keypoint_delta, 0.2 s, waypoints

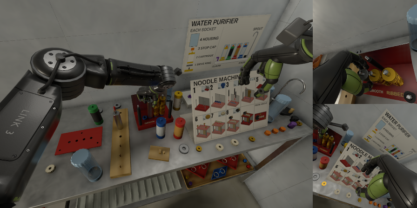R 269 228 310, 0 100 0, -15 0 99, 43, tips 15 18 125, 23 76 126, 6 76 125, -10 41 66, -21 39 59. L -32 450 482, 1 100 0, 72 -1 -69, 33, tips 15 -23 124, 24 -71 126, 6 -71 125, -10 -41 59, -22 -40 54. Base. Head 2 43. Camera 1402, 0 69 72, 100 0 0

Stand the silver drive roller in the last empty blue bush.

R500500500501500496499500505t500500500i500500500m500501500r500500499l501500499 L500467500503500497497500504t500500500i500499500m500499500r500501505l500501503 B500500500
